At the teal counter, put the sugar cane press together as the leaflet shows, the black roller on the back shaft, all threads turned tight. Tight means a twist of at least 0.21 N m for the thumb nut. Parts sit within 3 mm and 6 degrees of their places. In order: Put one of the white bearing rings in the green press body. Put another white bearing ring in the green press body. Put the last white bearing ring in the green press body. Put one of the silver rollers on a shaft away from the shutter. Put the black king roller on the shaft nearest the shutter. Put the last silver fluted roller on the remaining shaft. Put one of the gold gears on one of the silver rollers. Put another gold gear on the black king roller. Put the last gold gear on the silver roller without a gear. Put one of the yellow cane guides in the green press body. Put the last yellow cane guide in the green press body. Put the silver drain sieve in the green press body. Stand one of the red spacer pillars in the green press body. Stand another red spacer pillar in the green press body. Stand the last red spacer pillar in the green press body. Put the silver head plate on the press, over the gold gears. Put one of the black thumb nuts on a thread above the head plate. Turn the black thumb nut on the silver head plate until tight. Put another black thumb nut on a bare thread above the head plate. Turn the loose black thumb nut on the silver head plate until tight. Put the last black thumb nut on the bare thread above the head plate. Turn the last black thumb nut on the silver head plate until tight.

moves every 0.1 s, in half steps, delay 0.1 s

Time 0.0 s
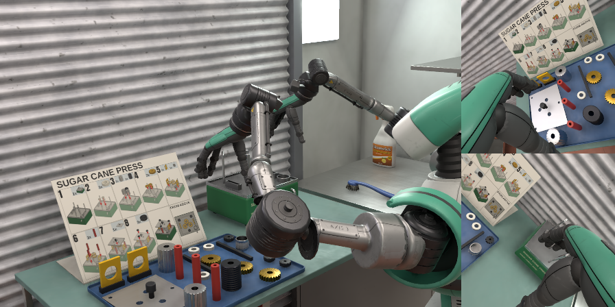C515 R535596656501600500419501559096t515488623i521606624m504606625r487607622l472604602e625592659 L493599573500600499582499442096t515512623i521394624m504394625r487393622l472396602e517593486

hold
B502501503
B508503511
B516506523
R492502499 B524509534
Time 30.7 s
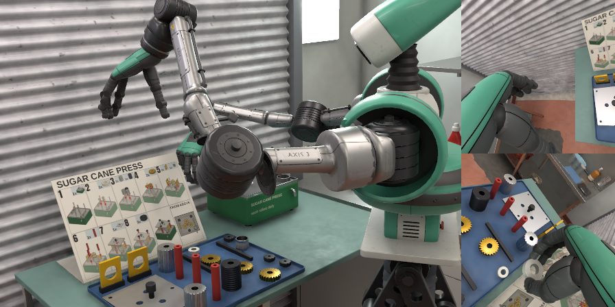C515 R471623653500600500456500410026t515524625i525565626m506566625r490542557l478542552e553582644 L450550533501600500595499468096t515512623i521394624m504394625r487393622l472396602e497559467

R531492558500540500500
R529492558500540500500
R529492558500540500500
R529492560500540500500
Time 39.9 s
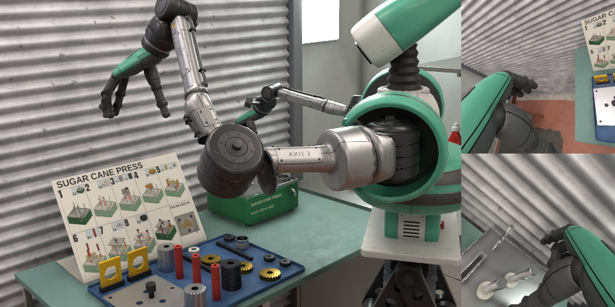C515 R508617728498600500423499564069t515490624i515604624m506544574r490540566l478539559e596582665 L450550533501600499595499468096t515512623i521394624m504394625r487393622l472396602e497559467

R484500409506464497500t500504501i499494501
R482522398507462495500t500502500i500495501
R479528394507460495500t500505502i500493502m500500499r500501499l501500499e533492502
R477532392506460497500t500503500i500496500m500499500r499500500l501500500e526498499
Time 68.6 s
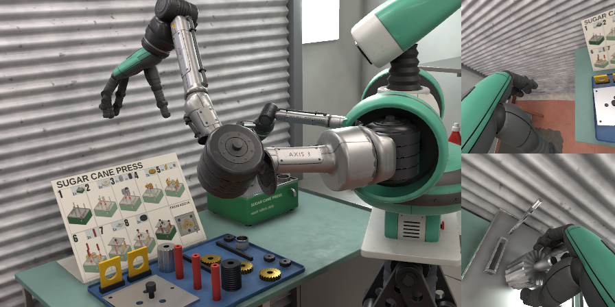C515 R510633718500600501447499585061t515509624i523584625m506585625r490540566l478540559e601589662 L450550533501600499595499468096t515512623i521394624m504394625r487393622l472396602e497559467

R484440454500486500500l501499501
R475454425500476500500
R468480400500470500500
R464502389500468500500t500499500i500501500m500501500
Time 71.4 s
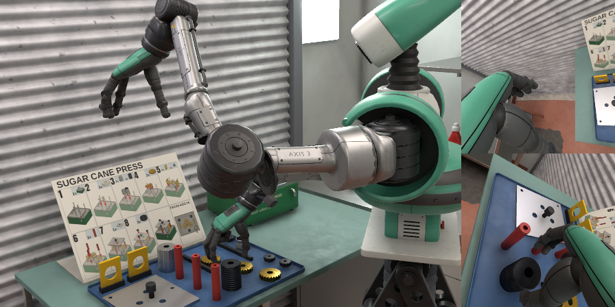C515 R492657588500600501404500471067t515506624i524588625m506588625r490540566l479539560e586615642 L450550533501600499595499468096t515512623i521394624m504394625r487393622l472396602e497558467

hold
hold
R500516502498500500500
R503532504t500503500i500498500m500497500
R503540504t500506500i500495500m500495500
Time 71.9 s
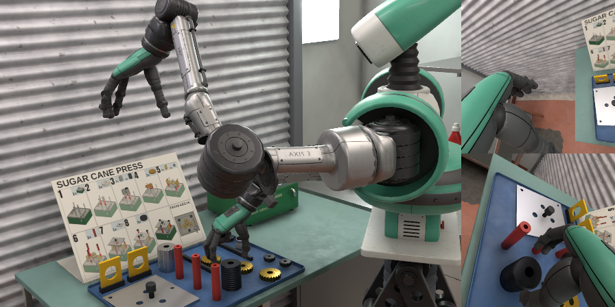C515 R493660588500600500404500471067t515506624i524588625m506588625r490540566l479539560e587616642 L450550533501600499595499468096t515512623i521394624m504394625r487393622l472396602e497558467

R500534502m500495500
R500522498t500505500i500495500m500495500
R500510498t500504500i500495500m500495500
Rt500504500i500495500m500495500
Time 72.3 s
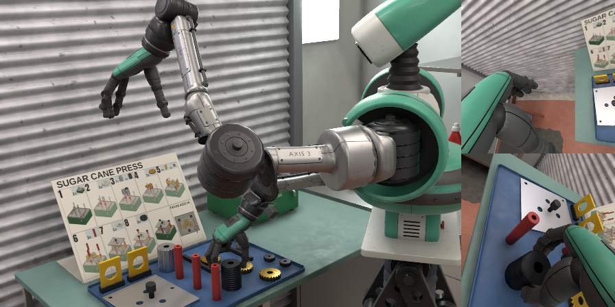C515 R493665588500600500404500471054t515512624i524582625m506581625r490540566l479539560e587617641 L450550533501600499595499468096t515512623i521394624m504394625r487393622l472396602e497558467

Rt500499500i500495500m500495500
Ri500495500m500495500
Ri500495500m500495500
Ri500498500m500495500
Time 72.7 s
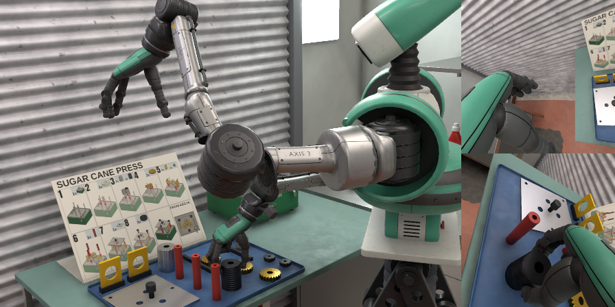C515 R492665588500600500404500471050t515511624i524576626m506576625r490540566l479539560e587617641 L450550533501600499595499468096t515512623i521394624m504394625r487393622l472396602e497558467

Rt501513499i500495499m500495499r500500499l500500499
Rt502526496i499489498m500490497r500500497l500500497
Rt503536491i498484496m500485494
Ri498484496r500500497l501500497
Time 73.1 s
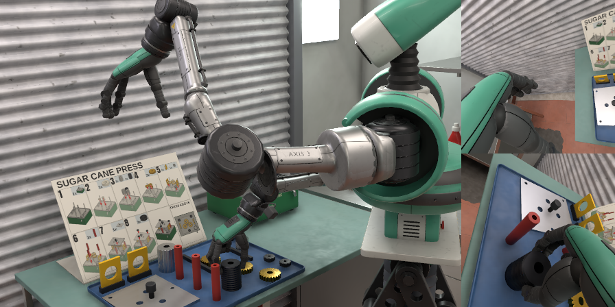C515 R493665588500600500404500471045t515515624i524575625m506574625r490540564l479539557e587617641 L450550533501600499595499468096t515512623i521394624m504394625r487393622l472396602e497558467

Rt503535491i498481496m499482494r500500497l501501498
Rl501501498
R500488502r500500497l500500498
R501468504r500500497l500500498
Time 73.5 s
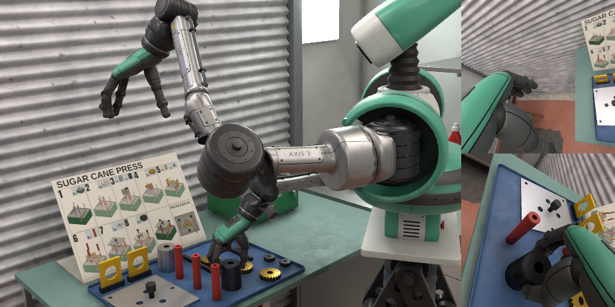C515 R493665588500600500404500471044t515515624i524575626m505574625r490540561l479540555e587617641 L450550533501600499595499468096t515512623i521394624m504394625r487393622l472396602e497558467

R504444522500504500500e498478525
R504422548498510500500r500501497l500501498
R509422576500514500500
R510416590500516500500
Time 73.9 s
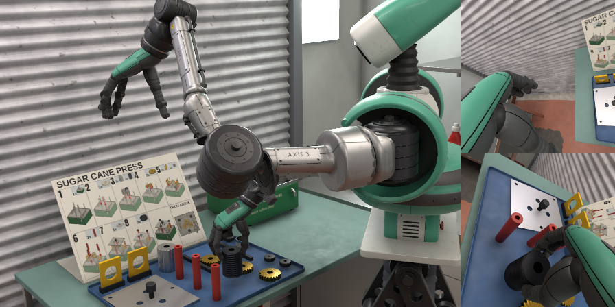C515 R494654597500600500403500477044t515514625i524575626m505573625r491541557l479540552e589611648 L450550533501600499595499468096t515512623i521394624m504394625r487393622l472396602e497559467

R511420596500518500500i498481495r499501499l500501499
R511424596500518500500
R513430595500518500500
R513428593500516500500t502536490r500501499
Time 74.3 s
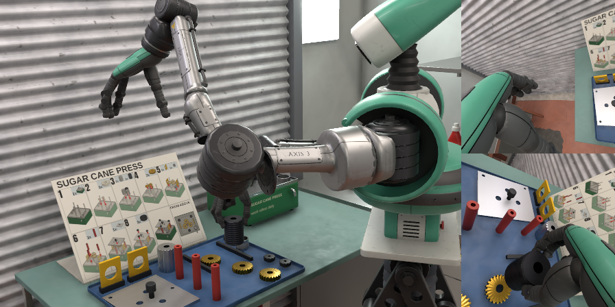C515 R496640616500600500401500489044t515514625i524574626m505573625r490542557l478541551e596602656 L450550533501600499595499468096t515512623i521394624m504394625r487393622l472396602e497559467

R513430595500518500500
R511430596500518500500
R512434600502518500500
R512436600502518500500
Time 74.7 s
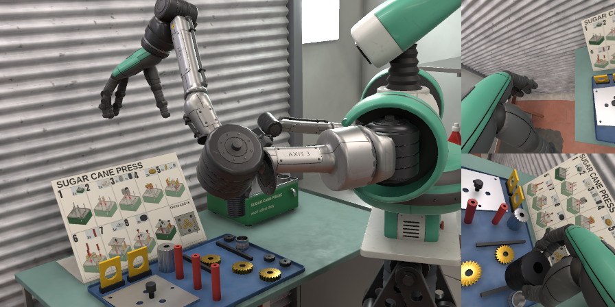C515 R498627636500600500400500501044t515514624i524574626m505573625r490542556l478541551e602591662 L450550533501600499595499468096t515512623i521394624m504394625r487393622l472396602e497559467

R514440601500518498500
R514442601500520500500
R512446603500520500500
R512448603500520500500
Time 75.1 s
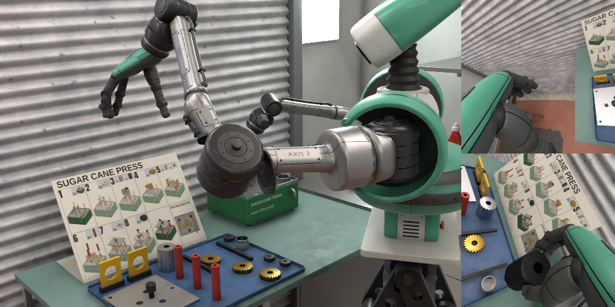C515 R500617657500600499401500514044t515514624i524574626m505573625r490542556l478541551e607583664 L450550533501600499595499468096t515512623i521394624m504394625r487393622l472396602e497559467

R513452605502520500500
R515456607502520500500e509472506
R515462609502520500500
R516466611500520500500
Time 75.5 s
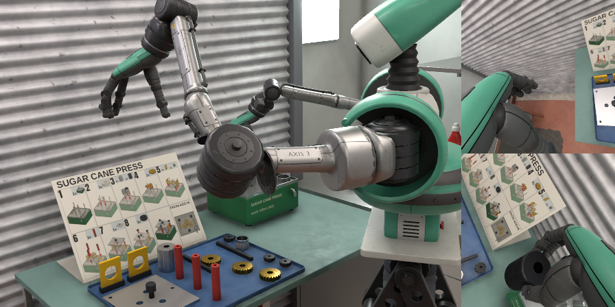C515 R502610676500600500404500526044t515514624i524574626m505573625r490542556l478541551e608579665 L450550533501600499595499468096t515512623i521394624m504394625r487393622l472396602e497559467

R513472609500520500500
R513474609500520500500
R513478609502522500500
R514478611502522500500
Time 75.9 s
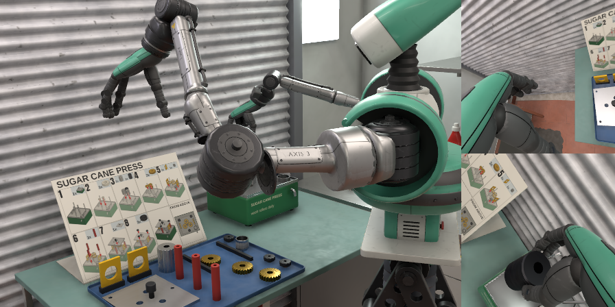C515 R505606702500600499409501542044t515514624i524574626m505573625r490542556l478541551e604579666 L450550533501600499595499468096t515512623i521394624m504394625r487393622l472396602e497559467

R514478611502522500500
R514478611502520500500
R512486600502520500500
R511498583502516500500
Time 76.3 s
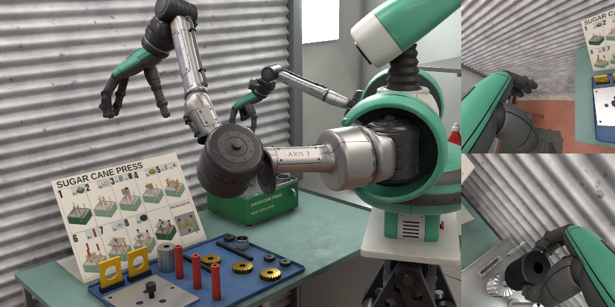C515 R508604725500600499416501554044t514514624i524574626m505573625r490542556l478541551e593579665 L450550533501600499595499468096t515512623i521394624m504394625r487393622l472396602e497559467

R507504554504512499500
R504500524
hold
hold
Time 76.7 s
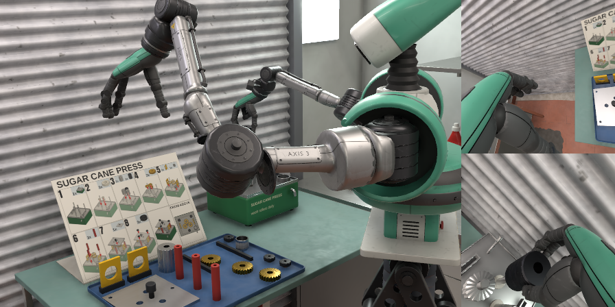C515 R508606733501600499419501559044t514514624i524574626m505573625r490542556l478541551e588578665 L450550534501600499595499468096t515512623i521394624m504394625r487393622l472396602e497559467

hold
Rm501484494r500501500
hold
R502490498
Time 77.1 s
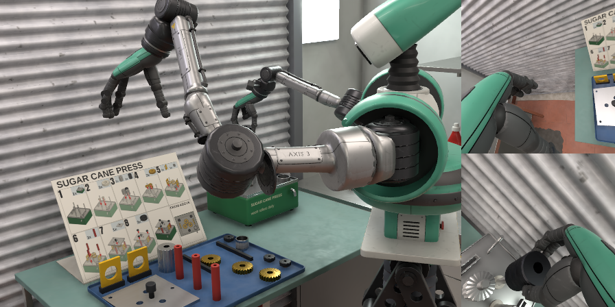C515 R508606733501600500419500559044t514514624i524574626m506573625r490543556l478541551e589578665 L450550533501600499595499468096t515512623i521394624m504394625r487393622l472396602e497559467

R501488496
hold
hold
hold
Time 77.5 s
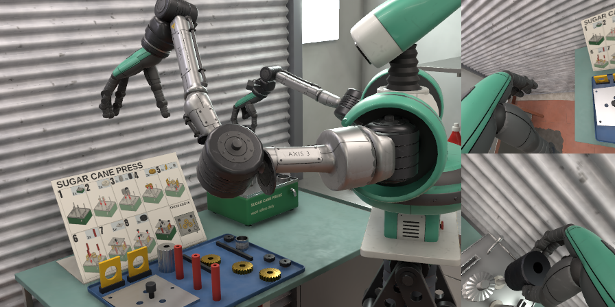C515 R508606732501600500419500559044t514514624i524574626m506573625r490543556l478541551e589578665 L450550533501600499595499468096t515512623i521394624m504394625r487393622l472396602e497559467

hold
R504498499500500502500
R506504501501500504500
R506508499
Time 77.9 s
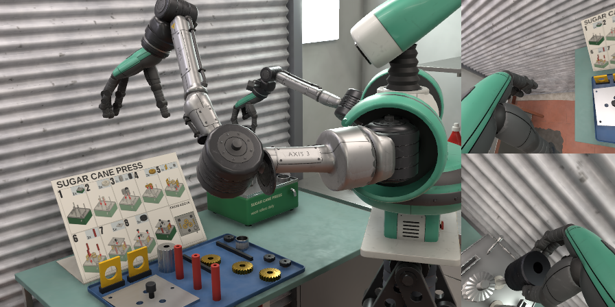C515 R509607733500600500419500559044t514514624i524574626m506573625r490543556l478541551e590579665 L450550533501600499595499468096t515512623i521394624m504394625r487393622l472396602e497559467

R504504497
R501504496
R501504496
R499516496
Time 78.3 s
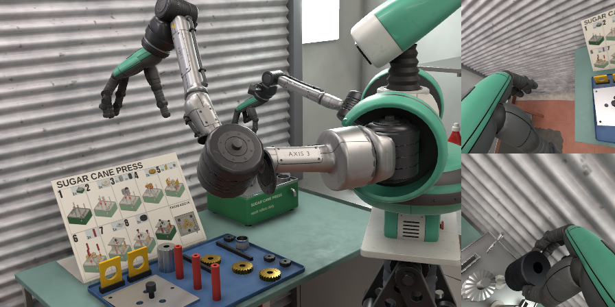C515 R509610733499600500419499559044t514514624i524574626m506573625r490543556l478541551e591580664 L450550533501600499595499468096t515512623i521394624m504394625r487393622l472396602e497559467

R501530496
R501548496
R502560498t504536490i497481495m500484495
R502566498
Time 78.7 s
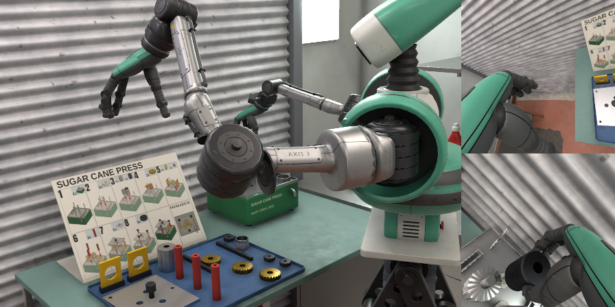C515 R509620733499600500419499558044t514514624i524574626m506573625r490543556l478541551e591583664 L450550533501600499595499468096t515512623i521394624m504394625r487393622l472396602e497559467

R502562498
R502548498
R501532496
R502520498
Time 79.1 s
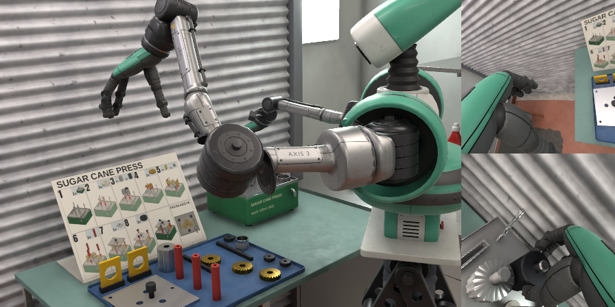C515 R509633733499600500419499558044t515514624i524574626m507573626r490543556l478541551e591587662 L450550533501600499595499468096t515512623i521394624m504394625r487393622l472396602e497559467

R502512498
R501504496
hold
hold
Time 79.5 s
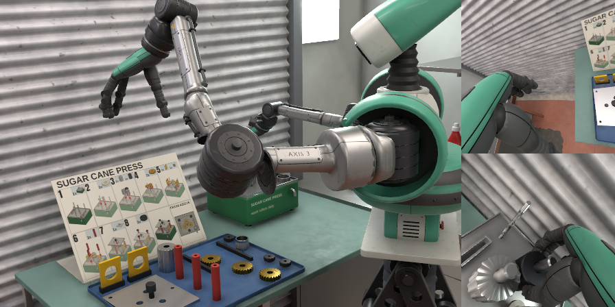C515 R509636733499600501419499558044t515514624i524574626m507573626r490543556l478541551e591588662 L450550533501600499595499468096t515512623i521394624m504394625r487393622l472396602e497559467

R502492498
hold
R502498498t502519497i498490498m500492498
Rt499500500i500500501m500499500
Rt500499500i500501500m500501500
Rt500499500i500501500m500502500
Rt500499500i500502500m500502500
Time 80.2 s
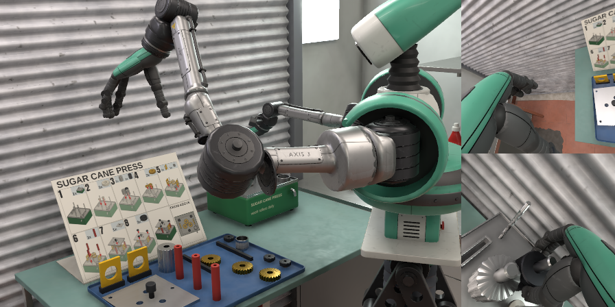C515 R509635733499600501419499558050t514512625i524577626m507576626r490543556l478541551e591588662 L450550533501600499595499468096t515512623i521394624m504394625r487393622l472396602e497559467

Rt500498500i500502500m500502500
Rt501494499i500508499m500509499r500498503l500499501
Rr500497504l500498505
Rt501497500r500498507l500499504
Rt500501500l500499503
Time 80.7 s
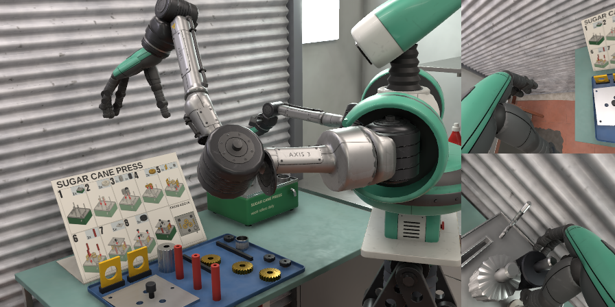C515 R509635733499600501419499558062t515507624i524584625m507584625r490541559l478540554e591588662 L450550533501600499595499468096t515512623i521394624m504394625r487393622l472396602e497559467

R500498500r500500504l500500502
hold
Rr500500502l501500502
R500498500r500500502
R500486500l501500502
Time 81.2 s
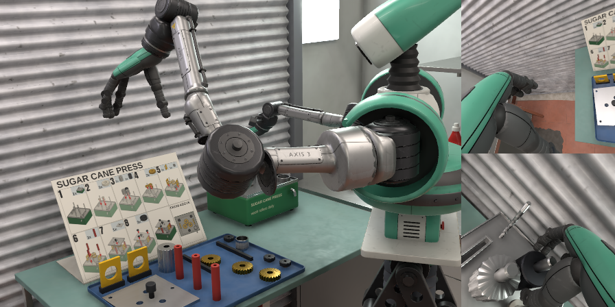C515 R509635733499600501419499558062t515508624i524585625m507585625r490540565l478540557e591588662 L450550533501600499595499468096t515512623i521394624m504394625r487393622l472396602e497559467

R502464500
R499436496e510474510
R496408491l500499501
R487404470498496500500
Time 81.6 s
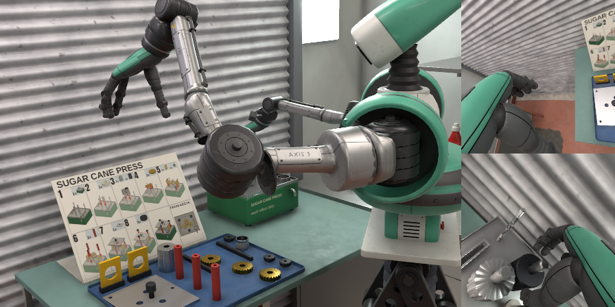C515 R509626732499600501419499559062t515508624i524585625m507585625r490540566l479540559e592584664 L450550533501600499595499468096t515512623i521394624m504394625r487393622l472396602e497559467

R471420440498492500500l500500501
R455454417500488500500
R448486404500486500500
R445510398500486500500
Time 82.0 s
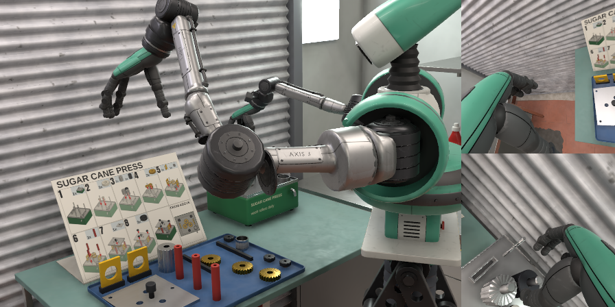C515 R502613720499600501416498554062t515508624i524585625m507585625r490540566l479539560e594583664 L450550533501600499595499468096t515512623i521394624m504394625r487393622l472396602e497559467

R445520396498486500500
R445522398498486500500t500499500i500501500
R445522398498486498500
R445524398500486498500m500501500
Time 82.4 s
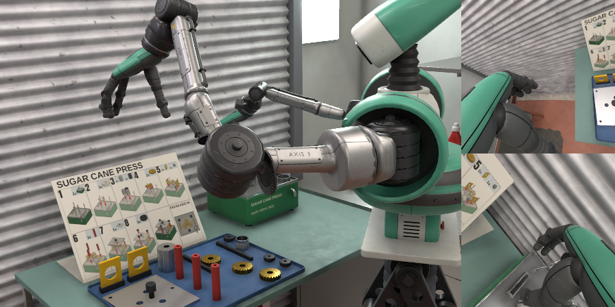C515 R491617699499600500411499545062t515508624i524585625m507585625r490540566l479539560e591588662 L450550533501600499595499468096t515512623i521394624m504394625r487393622l472396602e497559467

R445526398500486500500
R448530400500486500500
R448534400500488500500e466522482
R448536402500488500500
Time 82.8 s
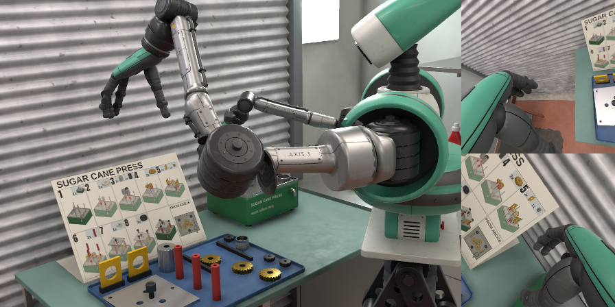C515 R480623678499600500407499536063t515508624i524586625m507586625r490540566l479539560e584593659 L450550533501600499595499468096t515512623i521394624m504394625r487393622l472396602e497559467

R448538402500488500500
R448540402498486500500t500499500i500501500m500501500
R448542404500486500500
R449546406500488502500
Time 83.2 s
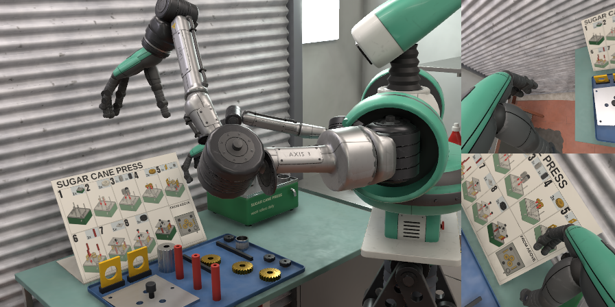C515 R470631658500600500404500528064t515507624i524586625m507587625r490540566l479539560e575598652 L450550533501600499595499468096t515512623i521394624m504394625r487393622l472396602e497559467

R449548406500488502500
R451550405500488500500
R449548406500488500500
R451550405500488500500t500499500i499501500m500501500
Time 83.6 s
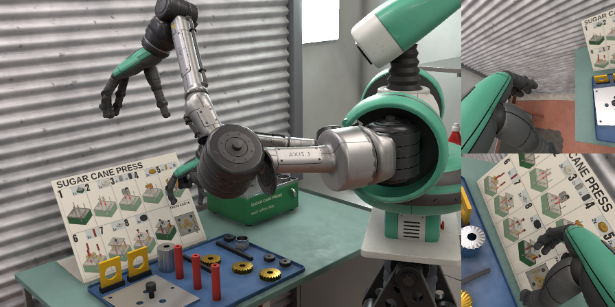C515 R459641639500600500402500520065t515507624i524587625m507587625r490540566l479539560e566603643 L450550533501600499595499468096t515512623i521394624m504394625r487393622l472396602e497559467

R451550407500488502500
R454550415500488502500
R463554429500490502500
R475544454
